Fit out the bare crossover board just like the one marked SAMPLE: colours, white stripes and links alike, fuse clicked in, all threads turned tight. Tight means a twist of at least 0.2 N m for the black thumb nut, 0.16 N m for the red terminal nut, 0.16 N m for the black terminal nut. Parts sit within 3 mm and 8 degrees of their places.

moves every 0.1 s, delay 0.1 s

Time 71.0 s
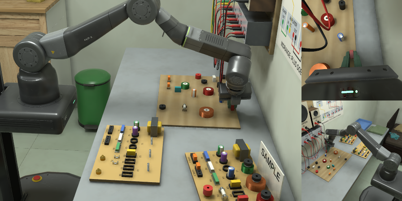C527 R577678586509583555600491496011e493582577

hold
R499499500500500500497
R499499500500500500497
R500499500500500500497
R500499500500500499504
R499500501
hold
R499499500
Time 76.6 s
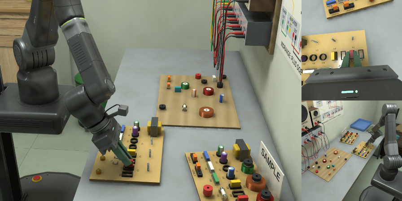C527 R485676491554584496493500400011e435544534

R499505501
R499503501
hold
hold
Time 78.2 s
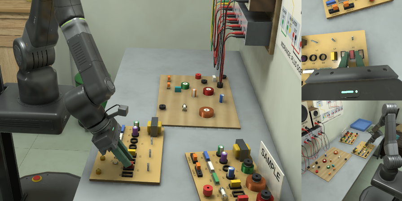C527 R485673491554584496493500400021e434541538

R509476529500500503500
R515484547500500505500
R519492558500499507500
R520498562500499508500
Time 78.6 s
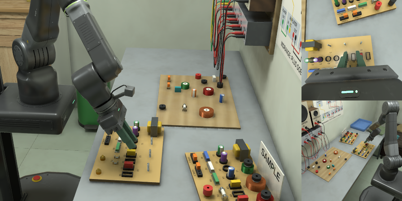C527 R490664505550587496493500400026e435533554

R520500563501499508500
R520500564501499508500
R519500564500499508500
R520500564500500508500
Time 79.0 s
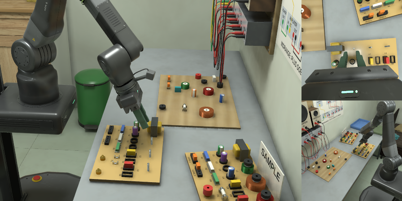C527 R499664532539592498495500400026e440531571

R520500563501500508500
R519501563501500508500
R519501563501499508500
R519500563501499508500
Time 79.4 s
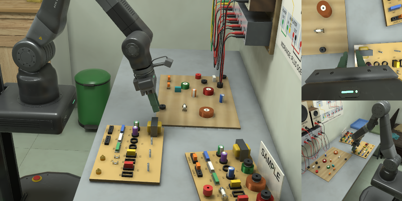C527 R509664563526597498496499400026e445531585

R520500563501500508500
R520500563501500508500
R520500563501499509500
R519499562501499509500
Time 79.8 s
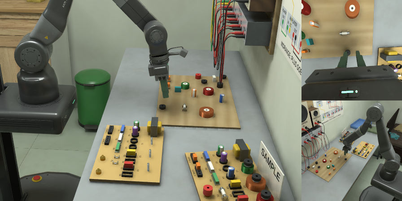C527 R517665590513599498497499400026e451535599

R519500562501500508500
R519502560501500508500
R517508553501499506500
R513515542501499504500
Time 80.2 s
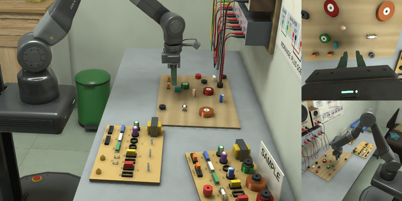C527 R525665613503600498497499400026e459542611

R507518525501500502500
R503517510
R501510501
R499503499501500500500
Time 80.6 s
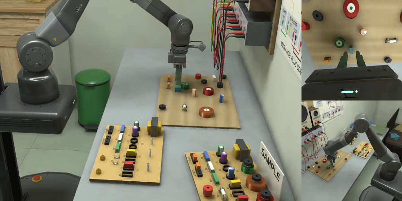C527 R528673622500600499498499400026e464548616

R499500499
hold
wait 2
R499499499
R498499498
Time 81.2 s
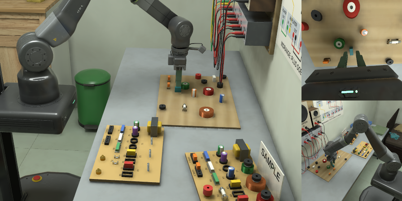C527 R528673622500600500498500400026e464548616

hold
hold
hold
R500505500
R499511500
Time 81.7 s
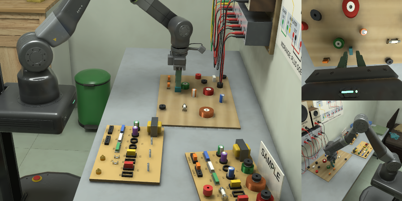C527 R528674622500600500498500400026e465548616

R499512500
R499509500
R499506500
R499505499
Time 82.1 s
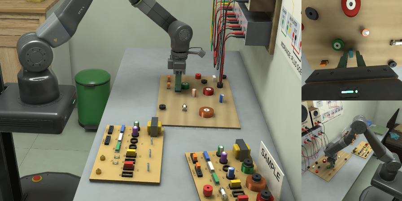C527 R528678622500600500498500400026e467550617

hold
hold
R499499500500500500482
hold
hold
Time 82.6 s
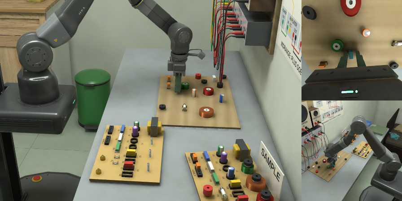C527 R528679622499600500498500400026e467551617

hold
hold
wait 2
R500499499500500500497
R500499499500500500497
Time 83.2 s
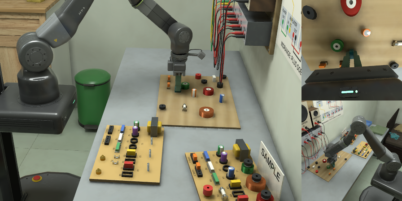C527 R528679622499600499498499400011e467551617

R499500499500500500497
R499500499500500499497
R499499499500500499497
R499499500500500500504
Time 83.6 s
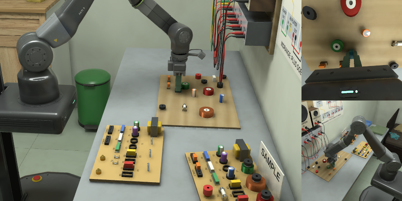C527 R528679622500600499498499400011e467551617

hold
hold
hold
R499492499
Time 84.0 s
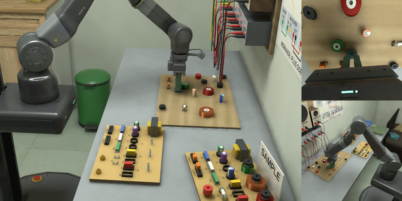C527 R528679622500600499498499400011e467551617

R499483499
R499474499
R498469496
R494469482
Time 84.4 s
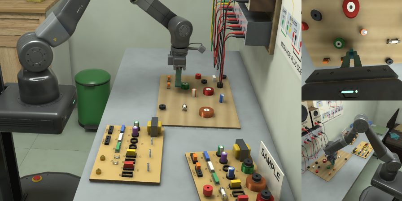C527 R527668621500600499498499400011e462546615

R489473465
R484484450
R481493442500501500500
R480498439
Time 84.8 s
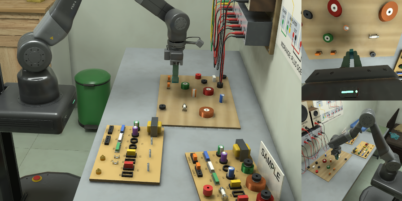C527 R522662602500600500497500400011e456539604

R480499438
R480500438500501500500
R480500438
R480499438
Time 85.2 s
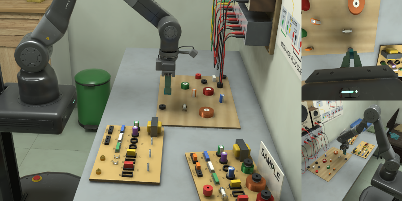C527 R512662573500600501496501400011e452535591

R480499438
R480499439499501500500
R480500439
R480500438
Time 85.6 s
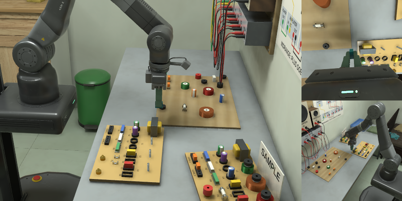C527 R505662550500600501495501400011e450535578

R480499438499501500500
R481499438
R481499438
R480500438
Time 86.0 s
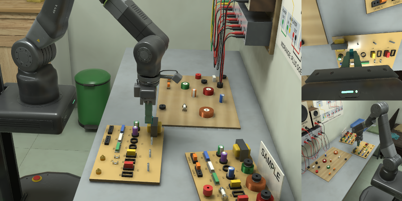C527 R495662520500600501494501400011e448536565

R480500439499501501500
R481499439
R481500440
R482506445
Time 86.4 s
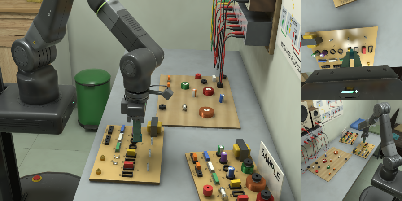C527 R488662497500600501493500400011e446541550

R485512454
R491519471
R495524486
R498523496
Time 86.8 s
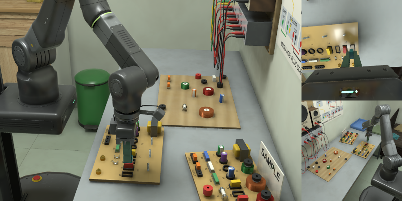C527 R484670483499600500493500400011e448548540

R499518500500501499500
R499510501
R499503501
hold
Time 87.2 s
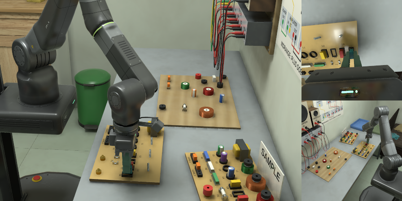C527 R483676482500600500493500400011e450550537

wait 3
R500499502
hold
R499499502
hold
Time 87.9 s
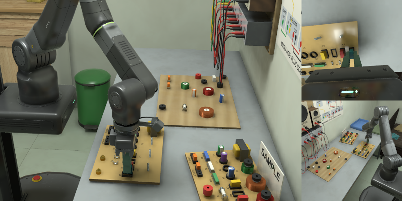C527 R483676483500600500493500400011e450550538

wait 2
R500500500
R500503500
R499505501
R499505501
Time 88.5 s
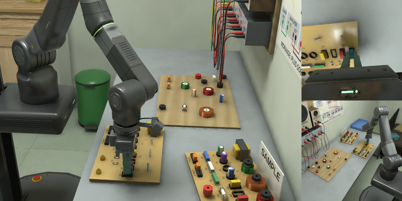C527 R484677483501600500493500400011e450551537

R499506501
R499507501
hold
hold
R499503501
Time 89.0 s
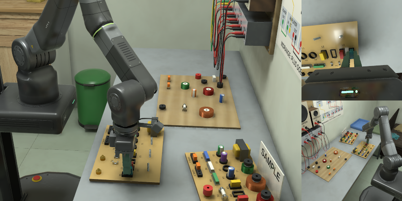C527 R484677483501600500493500400011e450551537

R499500501
R499497501
R499495501
R499495501
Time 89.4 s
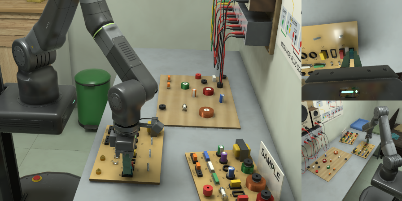C527 R484676482500600500493500400011e450550537

hold
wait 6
R499500501
R499501502500499500500
R499503501
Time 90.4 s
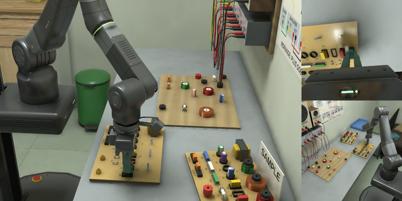C527 R483676483500600500493500400011e450550538

R499505501
R499505501
R499505501
R499503501
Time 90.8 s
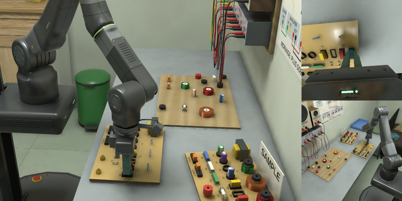C527 R483678483500600500493500400011e451551537

hold
hold
R499500501500500500510
hold
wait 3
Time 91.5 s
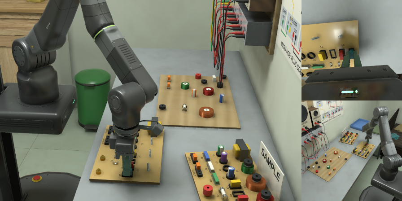C527 R483678483500600500493500400020e451552537

hold
hold
hold
R500491501
R500482501
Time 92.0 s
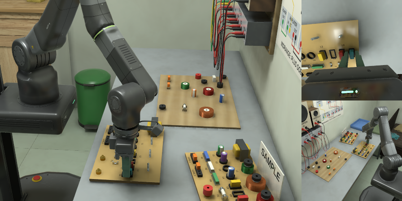C527 R483677483500600501493500400021e451551537

R501474505
R503472511500500500528
R508475527
R514482544
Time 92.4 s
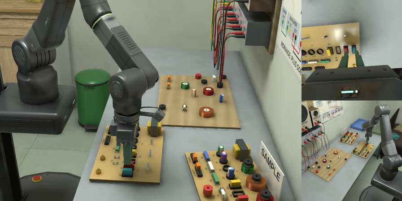C527 R485667488500600500493500400021e447544544

R518491555
R520497559500499500500
R520499560
R520499561500499500500
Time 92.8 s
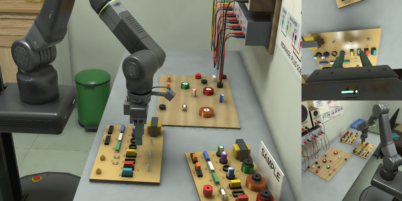C527 R495664515500600500494500400049e449539558

R520499561
R520499561
R520499560501499499500
R520500560
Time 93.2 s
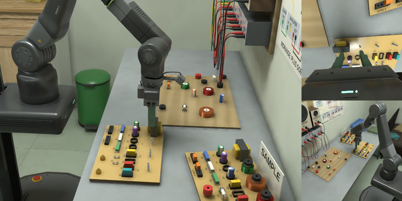C527 R503664538500600500495500400049e452537572

R520500560500499500500
R520499560500499500500
R520499560
R520499560501499500500
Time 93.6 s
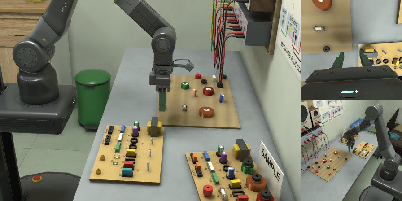C527 R513665567500600499497499400049e454537585

R520499560
R521499560501499499500
R520500560501499499500
R520500560
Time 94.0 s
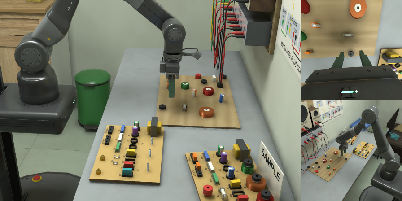C527 R522664593500600500498500400049e457539598

R521500560500499500500
R521500559
R520500558501499500500
R519502555
